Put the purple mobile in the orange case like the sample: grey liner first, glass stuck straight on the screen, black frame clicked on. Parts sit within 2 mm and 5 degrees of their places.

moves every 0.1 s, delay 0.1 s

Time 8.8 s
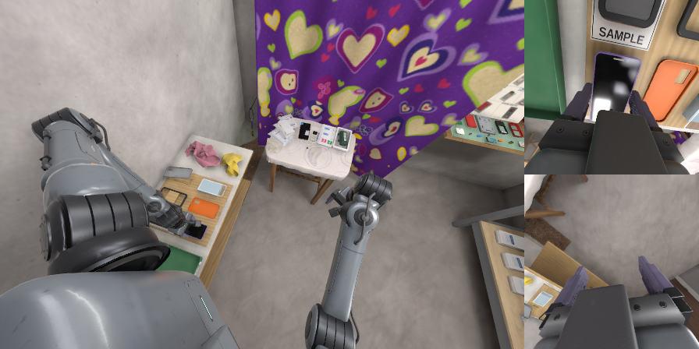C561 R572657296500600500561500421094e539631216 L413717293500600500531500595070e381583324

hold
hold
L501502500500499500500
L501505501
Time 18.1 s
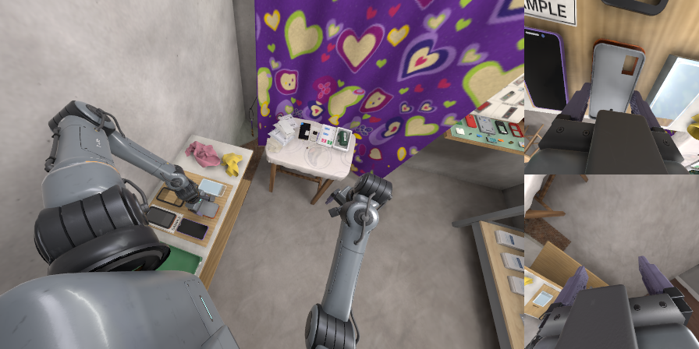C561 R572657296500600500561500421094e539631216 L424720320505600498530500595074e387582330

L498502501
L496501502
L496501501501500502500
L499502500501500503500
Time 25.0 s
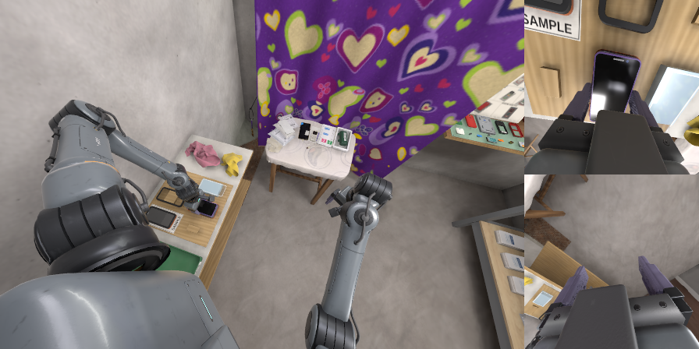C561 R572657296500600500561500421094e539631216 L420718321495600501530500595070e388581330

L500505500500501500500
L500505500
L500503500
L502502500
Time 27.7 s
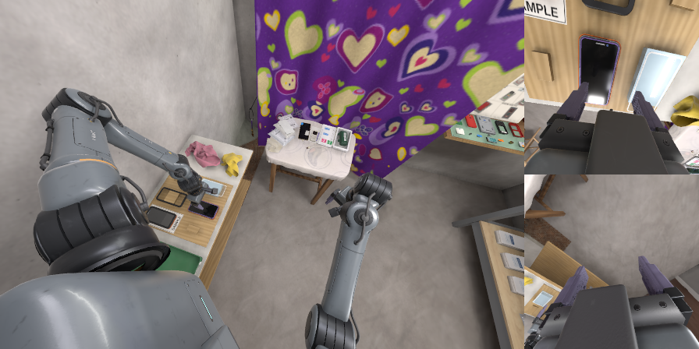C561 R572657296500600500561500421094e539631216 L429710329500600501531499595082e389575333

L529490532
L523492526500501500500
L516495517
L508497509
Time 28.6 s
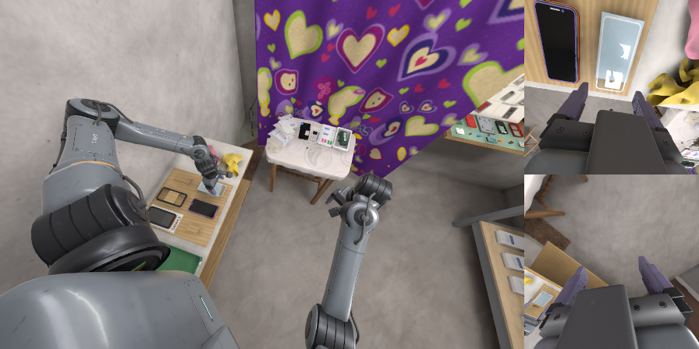C561 R572657296500600500561500421094e539631216 L443705344500600500531500595082e391582333

hold
L503509498
L506518497
L509525495
L508526497500499501500
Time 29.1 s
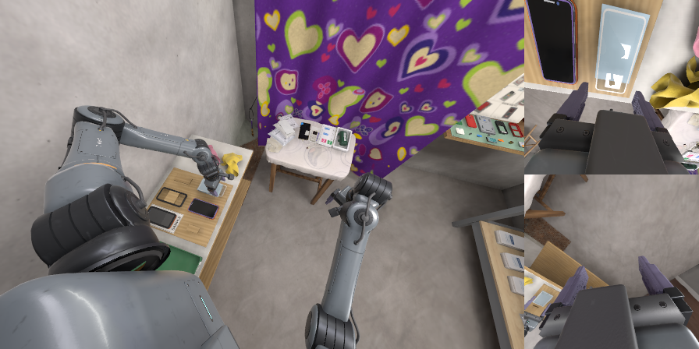C561 R572657296500600500561500421094e539631216 L445712343500600500531500595082e393590332

L505521498
L502514500500500500500
L500507500
L500502500
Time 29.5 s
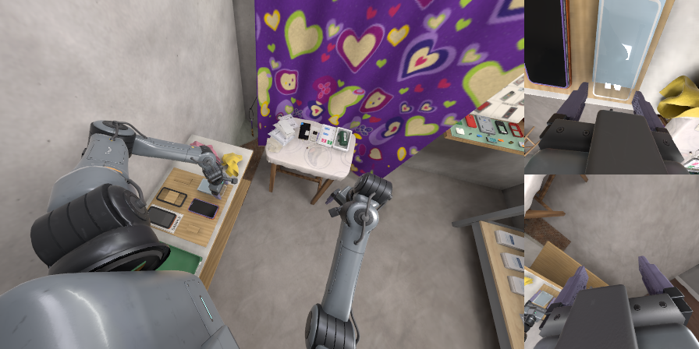C561 R572657296500600500561500421094e539631216 L446719343500600500531500595082e394597330

hold
L500500500500500500484
hold
hold
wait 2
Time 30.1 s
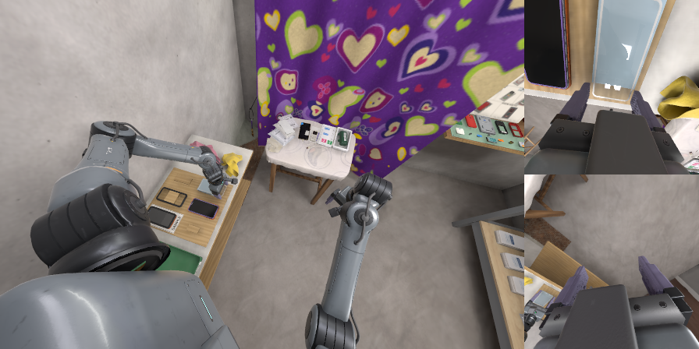C561 R572657296500600500561500421094e539631216 L446719343500600500531500595068e394597330

hold
hold
hold
L499491497
L497484492
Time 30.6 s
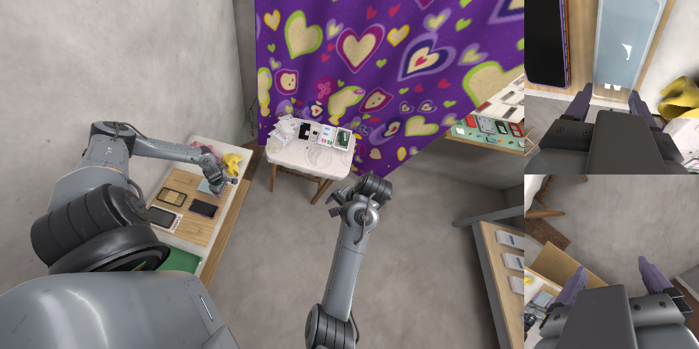C561 R572657296500600500561500421094e539631216 L446717342500600500531500595067e394595330

L492488478
L488496462
L486500455
L486501456
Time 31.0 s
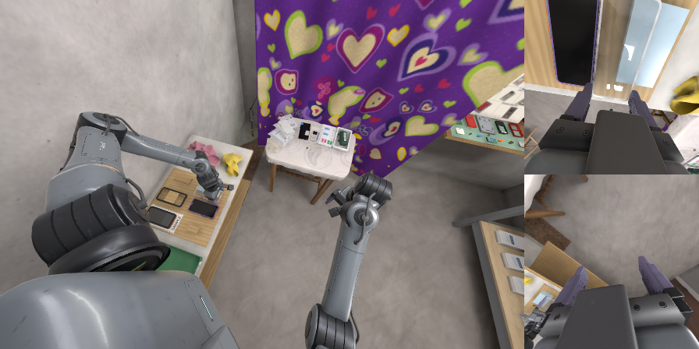C561 R572657296500600500561500421094e539631216 L442714330500600500531500595067e391590331

L488504462500501499500
L491508470
L495511483
L499513494
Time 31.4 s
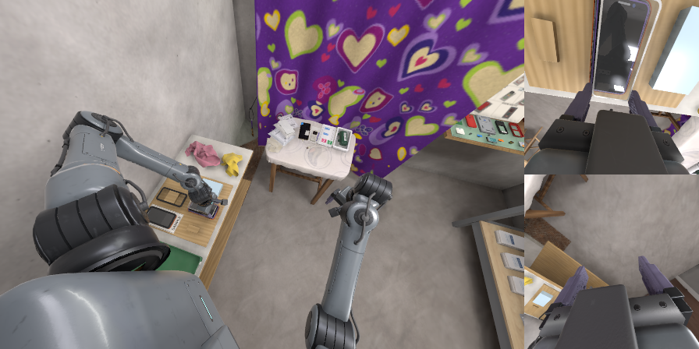C561 R572657296500600500561500421094e539631216 L438716315500600500532500595067e389588329

L500509500
hold
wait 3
L499501500
L499502500500499500500
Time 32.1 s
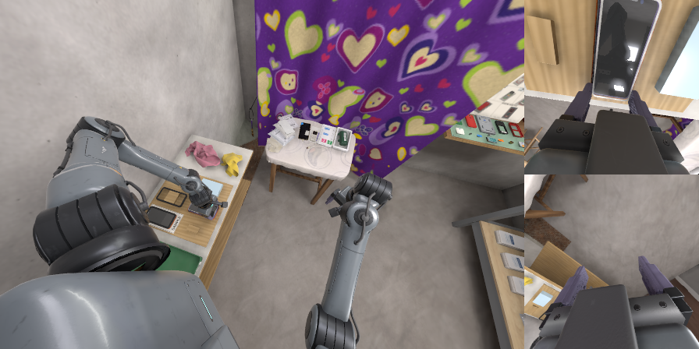C561 R572657296500600500561500421094e539631216 L438720315501600500532500595067e388592328

L499503500
L500503500
L500502500
L500501500
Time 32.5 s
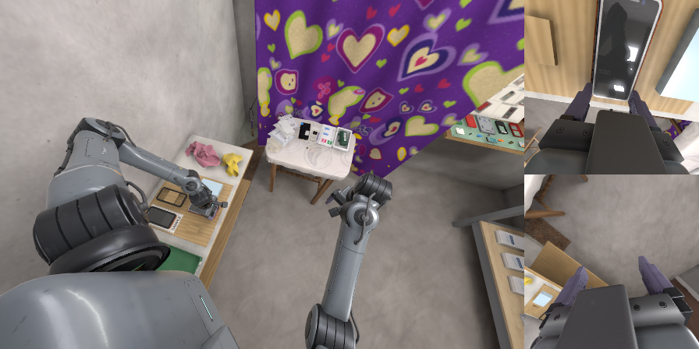C561 R572657296500600500561500421094e539631216 L437721315501600500531500595067e388593327

hold
hold
hold
L500500500500500500507
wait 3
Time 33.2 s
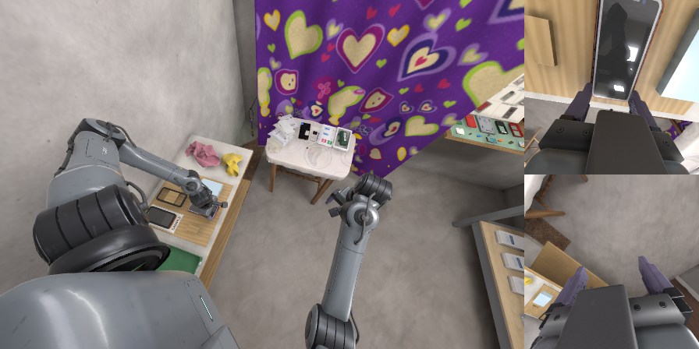C561 R572657296500600500561500421094e539631216 L437721315501600500531500595074e388593327

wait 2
L500499500
L500496500
L497494501500500501478
L490496504
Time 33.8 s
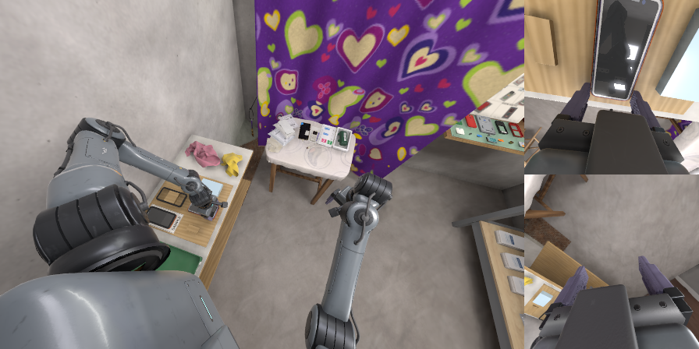C561 R572657296500600500561500421094e539631216 L437720315500600500531500595074e388591328

L481498507
L471500509
L471501509
L478502507
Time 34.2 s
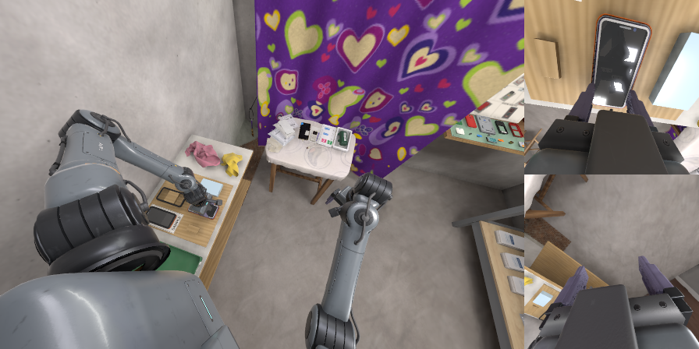C561 R572657296500600500561500421094e539631216 L427719318499600500531500595052e387584329

L488505504
L495508502
L500508500
hold
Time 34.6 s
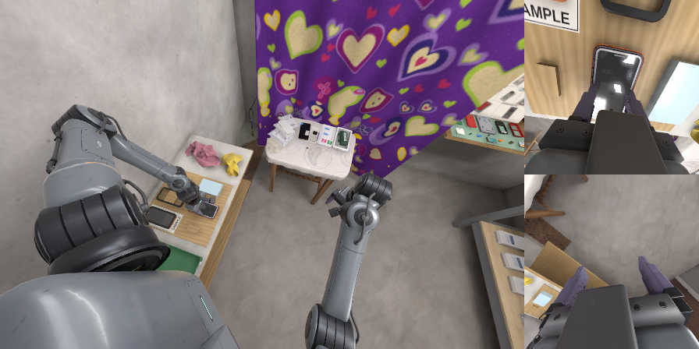C561 R572657296500600500561500421094e539631216 L423721319500600500531500595052e387584329

hold
L500493499
L497481501500500500540
L482475507
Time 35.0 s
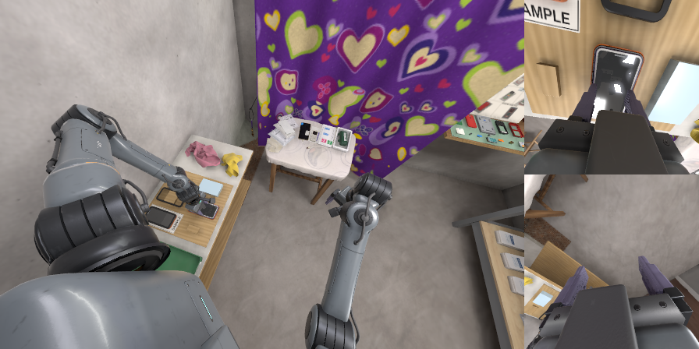C561 R572657295500600500561500421094e539631216 L423718319500600500531500595052e388580331

L466477513
L456483515
L452489517
L451492517
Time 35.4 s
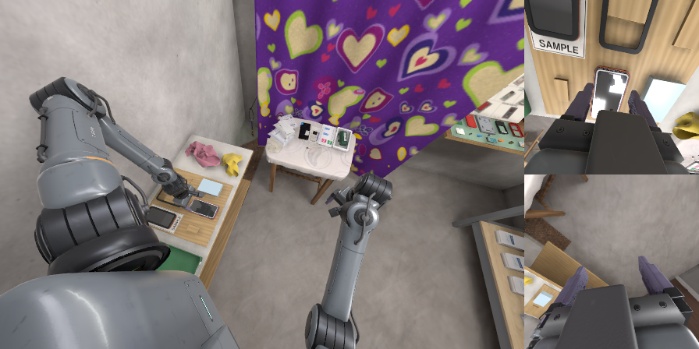C561 R572657296500600500561500421094e539631216 L407710325500600500531500595081e391565334

L452493517
L460494514
L471495510
L485498506
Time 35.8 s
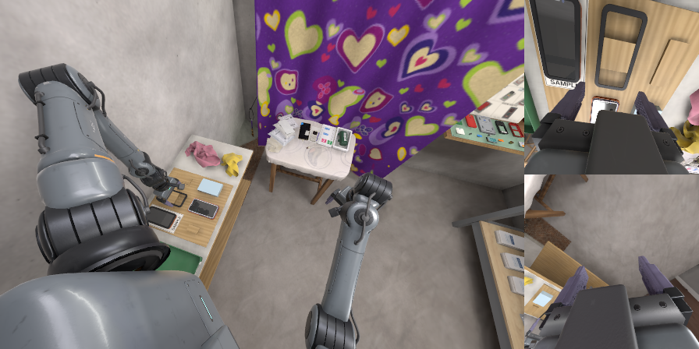C561 R572657296500600500561500421094e539631216 L388707332500600500531500595092e392561335

L495500502
hold
hold
hold
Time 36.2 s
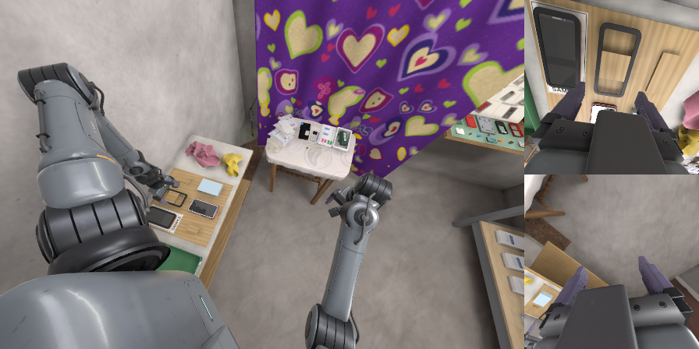C561 R572657296500600500561500421094e539631216 L385706333500600500531500595092e392561335

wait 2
L497505501
L492511503
L486519504
L484524505
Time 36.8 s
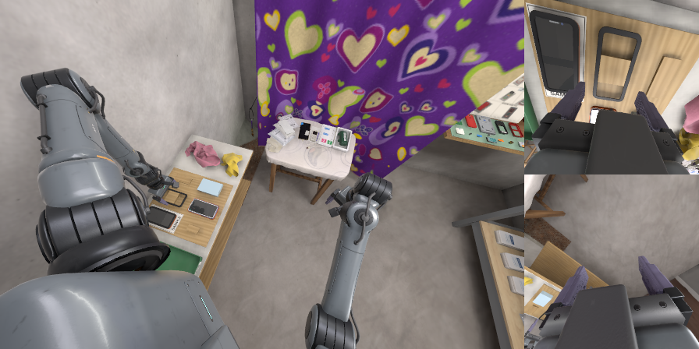C561 R572657296500600500561500421094e539631216 L383710334500600500531500595092e391563334

L487523503
L492518503
L497513502
L499510500
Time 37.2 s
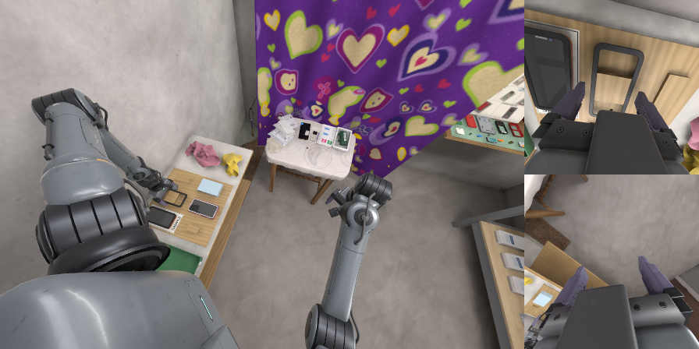C561 R572657296500600500561500421094e539631216 L378719335500600500531500595092e387573331

hold
L500501500
L500500501500500500484
hold
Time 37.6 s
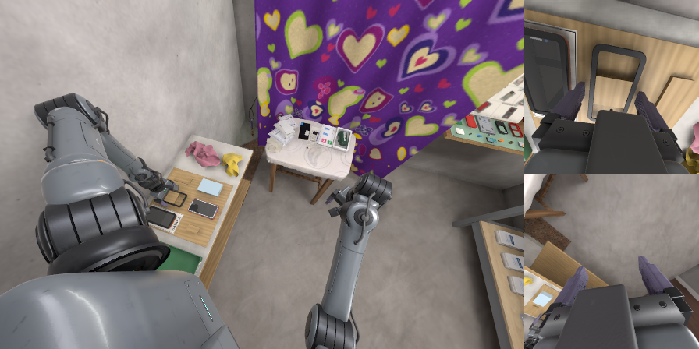C561 R572657296500600500561500421094e539631216 L378721335500600500531500595092e386576330

hold
hold
hold
hold
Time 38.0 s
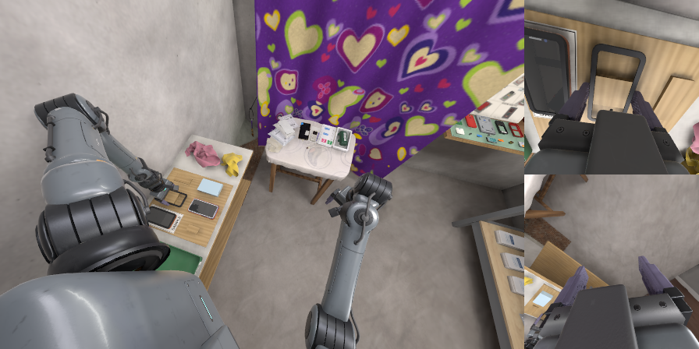C561 R572657296500600500561500421094e539631216 L378721335500600500531500595079e386576330

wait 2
L500490500
L503481499
L517482495
L533488488
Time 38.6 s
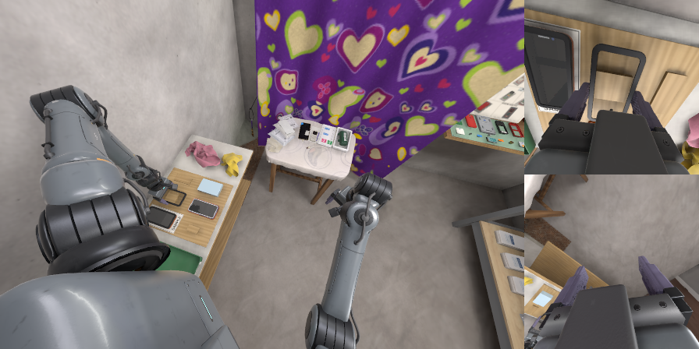C561 R571657296500600500561500421094e539631216 L381715334500600500531500595079e388570332

L542494485
L543498485
L544500485
L545500484
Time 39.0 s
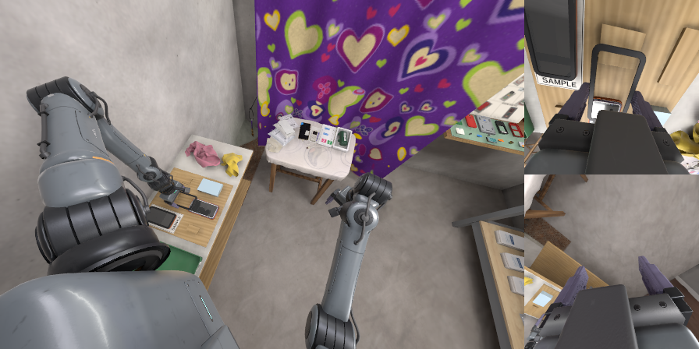C561 R572657296500600500561500421094e539631216 L400713327500600500531500595079e389569333

L545500484
L543501485
L536504487
L529507490
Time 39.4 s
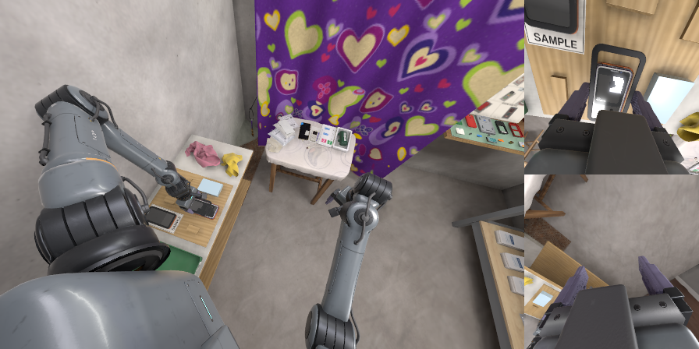C561 R572657296500600500561500421094e539631216 L418714321500600500531500595079e388575332

L517511494
L506513498
L500508500
hold
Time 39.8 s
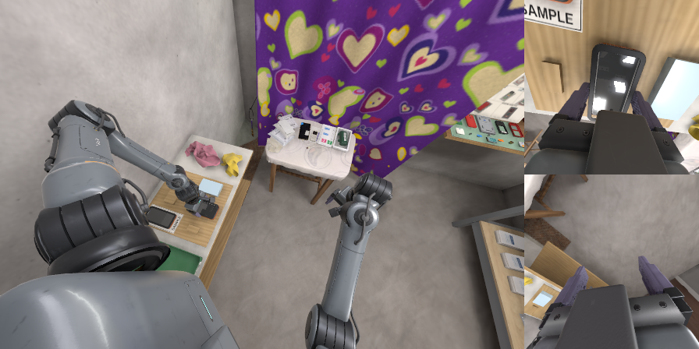C561 R572657296500600500561500421094e539631216 L423719319500600500531500595079e387582330

hold
L500500500
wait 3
L500502501
L500504501
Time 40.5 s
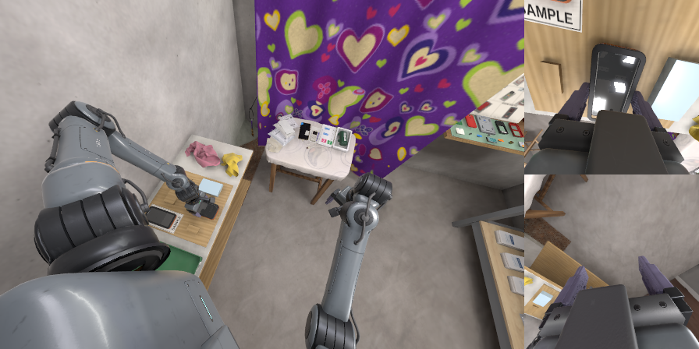C561 R572657296500600500561500421094e539631216 L423719319500600500531500595079e387582330

L500504500
L500504500
L500503500
L500502499
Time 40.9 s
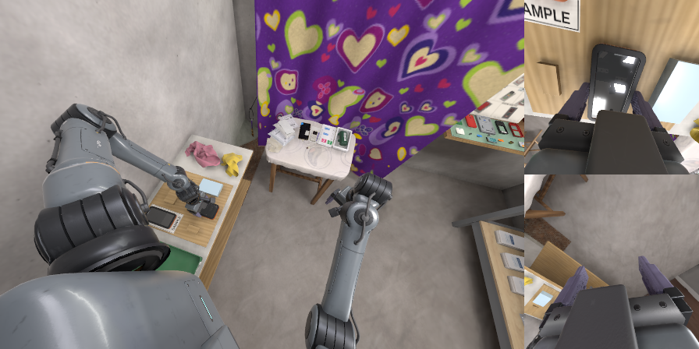C561 R572657296500600500561500421094e539631216 L423720320500600500531500595079e387584330

hold
hold
hold
L500501500500501500509
hold
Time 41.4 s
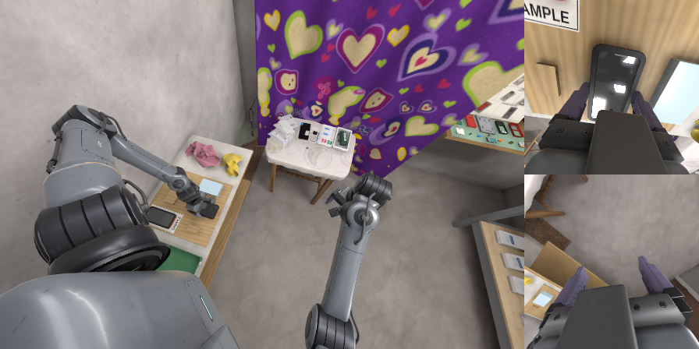C561 R572657296500600500561500421094e539631216 L423721319500600500532500595079e387584329

hold
hold
hold
L500500500
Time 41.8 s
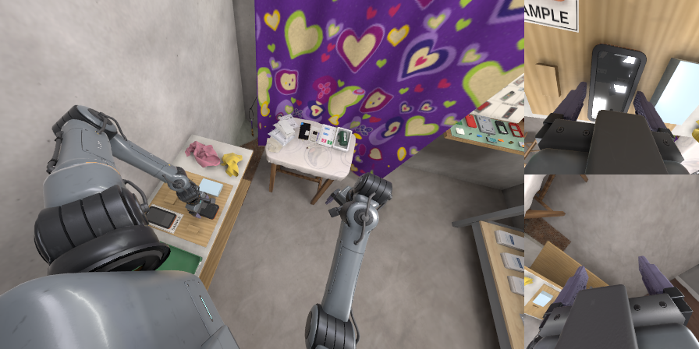C561 R572657296500600500561500421094e539631216 L423721319500600500532500595088e387584329

L500497500
L500493500500499500500
L500493500
hold
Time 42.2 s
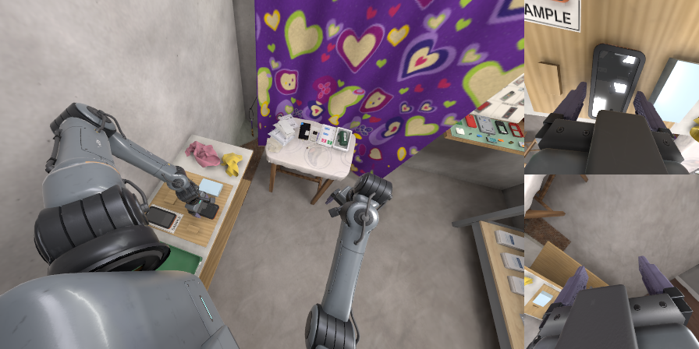C561 R572657296500600500561500421094e539631216 L423719319500600500531500595088e387582330

hold
L500500500500500500473
L500500501
hold
hold
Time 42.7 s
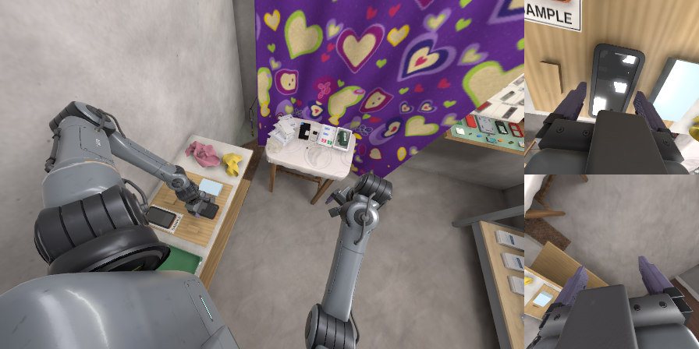C561 R572657296500600500561500421094e539631216 L423719319500600500531500595078e387582330

hold
hold
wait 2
L500501500
L500503500
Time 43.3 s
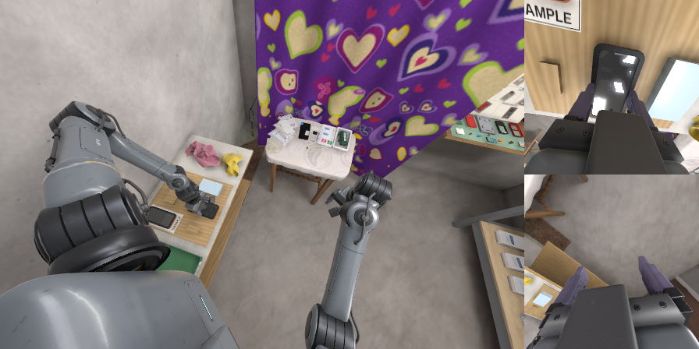C561 R572657296500600500561500421094e539631216 L423719319500600500531500595061e387582330

L500505500
L500508500
L500511500
L500516500
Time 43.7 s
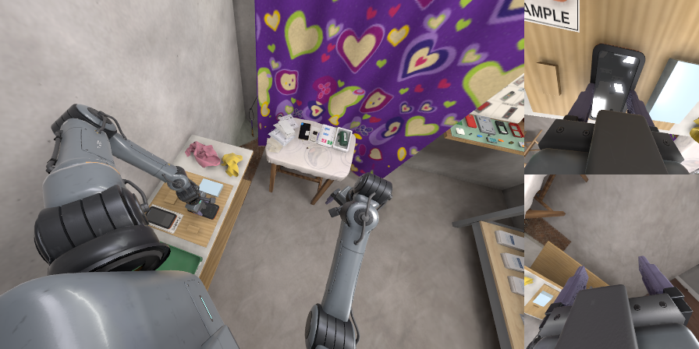C561 R573658297500600500561500421094e540632218 L424721321500600500531500595061e388584331

L500519499
L500520499
L502501497
hold
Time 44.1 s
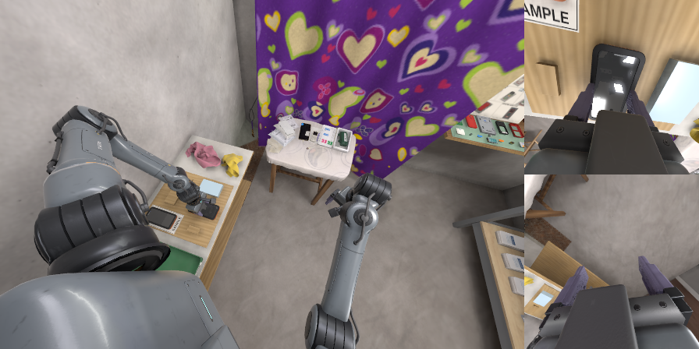C561 R573658297500600500561500421094e540632217 L424721321500600500531500595061e389584331

hold
hold
hold
hold
L500500500
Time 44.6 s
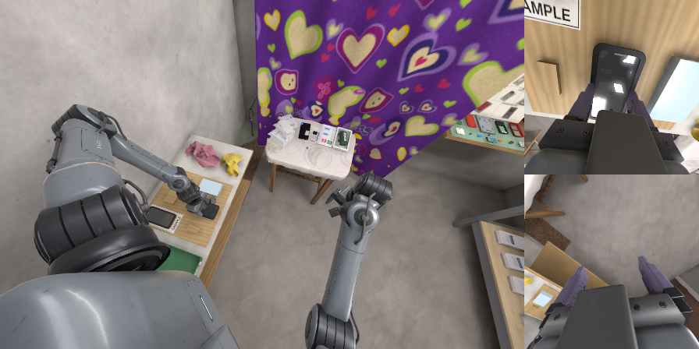C561 R572657296500600500561500421094e539631216 L424720319500600500531500595061e387584329

L500499500
L499499500
L498497501
L498497501500500500527
L499498501
hold
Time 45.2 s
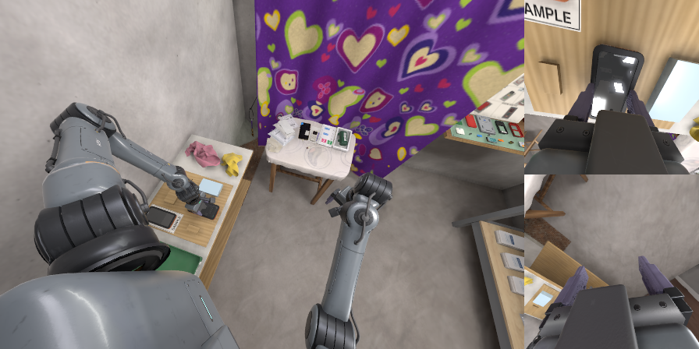C561 R572657296500600500561500421094e539631216 L423719319500600500531500595061e387582330

hold
hold
hold
L500502500
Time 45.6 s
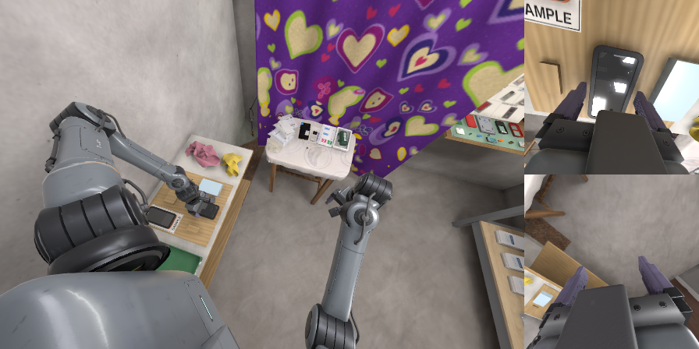C561 R572657296500600500561500421094e539631216 L423719319500600500531500595088e387582330

L500505500
L500506500500500500489
hold
hold
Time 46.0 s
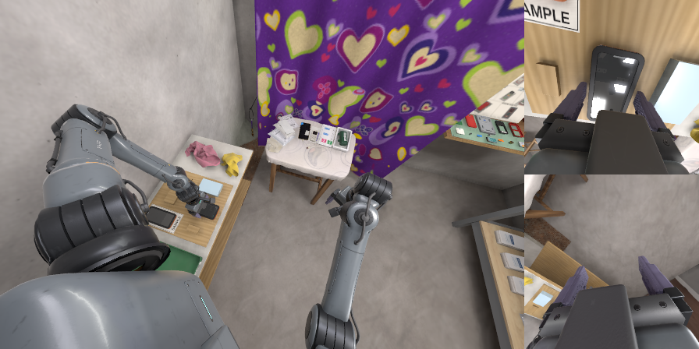C561 R572657296500600500561500421094e539631216 L423721319500600500531500595088e387584329

hold
hold
hold
L500499500
L500496500
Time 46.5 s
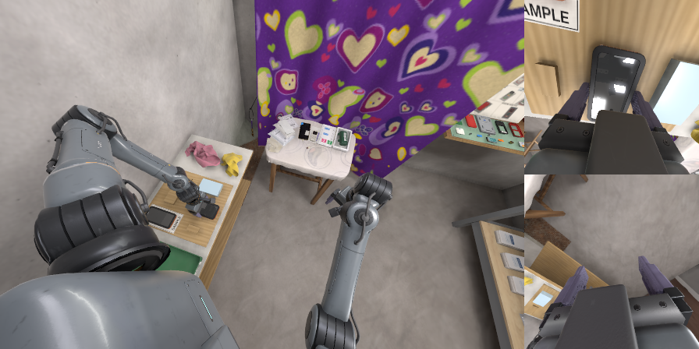C561 R572657296500600500561500421094e539631216 L423721319500600500531500595079e387584329

L500495500
hold
hold
L500502500
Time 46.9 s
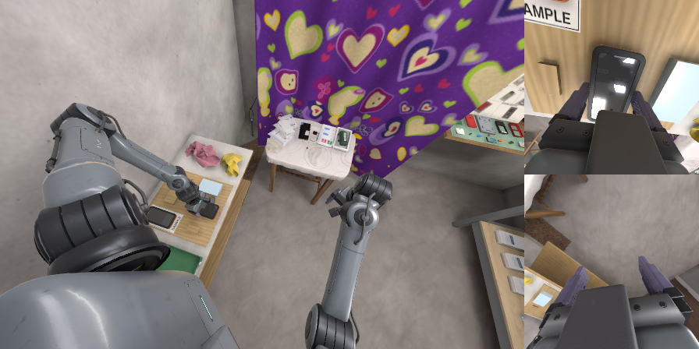C561 R572657296500600500561500421094e539631216 L423720319500600500531500595079e387583330

L500503500
L500503500
L500501501500500500509
L500500501
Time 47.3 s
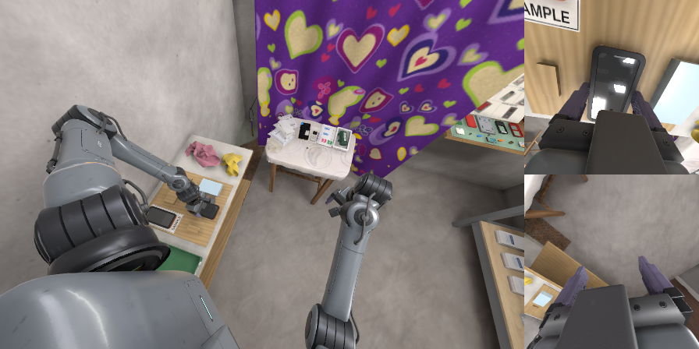C561 R572657296500600500561500421094e539631216 L423721319500600500531500595079e387584329

hold
hold
hold
hold
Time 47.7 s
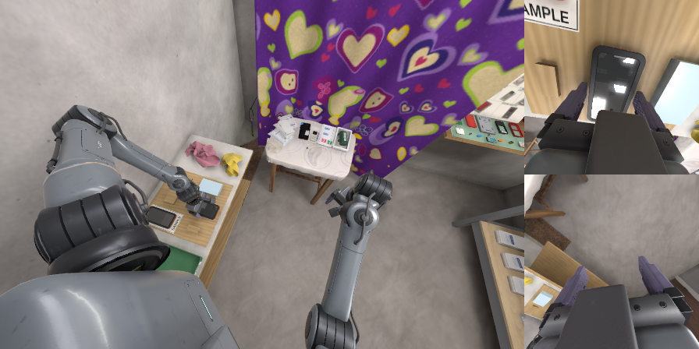C561 R572657296500600500561500421094e539631216 L423721319500600500531500595088e387584329

L500499500
L500491500
L501481499500500500506
L505470498
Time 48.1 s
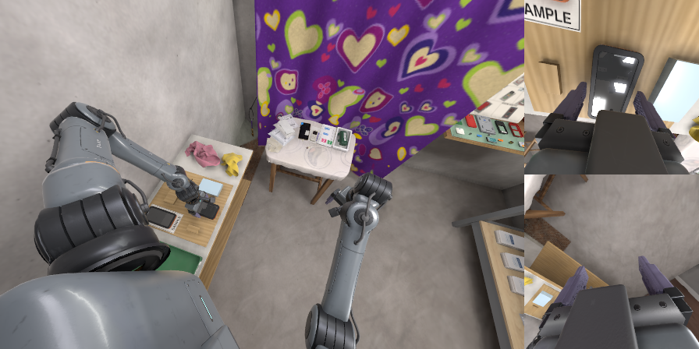C561 R572657296500600500561500421094e539631216 L423717319500600500531500595094e388580331

L510463497
L518462494
L524466492
L522475493
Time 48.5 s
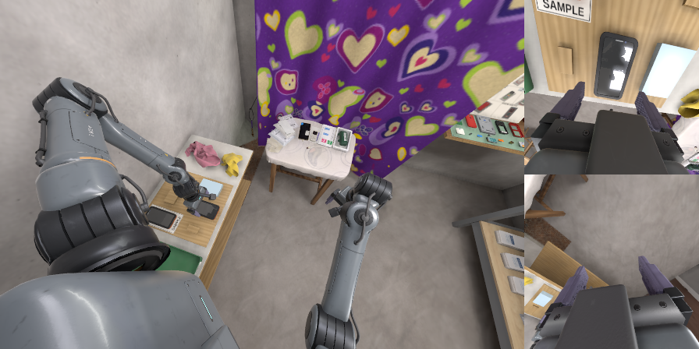C561 R572657296500600500561500421094e539631216 L430701317500600500531500595094e391568334

L515483495
L507492497
hold
L501500500
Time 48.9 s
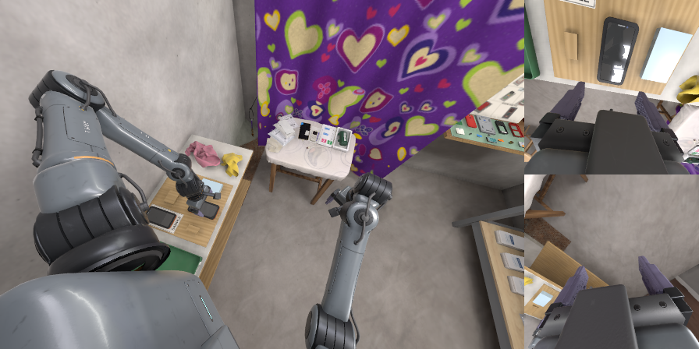C561 R572657296500600500561500421094e539631216 L435696315500600500531500595094e391566335

hold
L500500500
hold
hold
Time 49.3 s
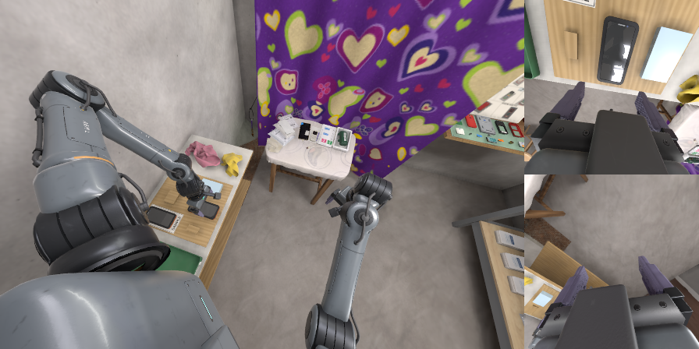C561 R572657296500600500561500421094e539631216 L435696316500600500531500595094e391566335

hold
hold
hold
hold
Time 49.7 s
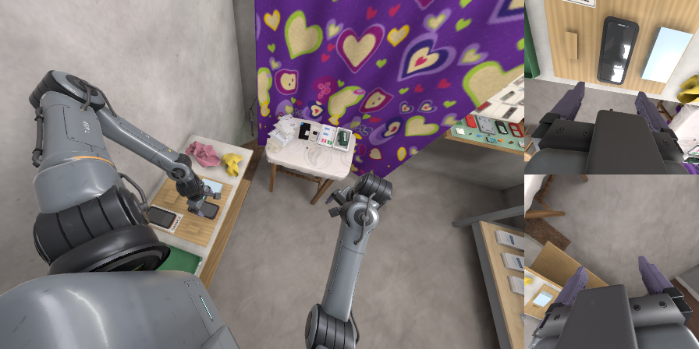C561 R572657296500600500561500421094e539631216 L435696316500600500531500595094e391566335

done
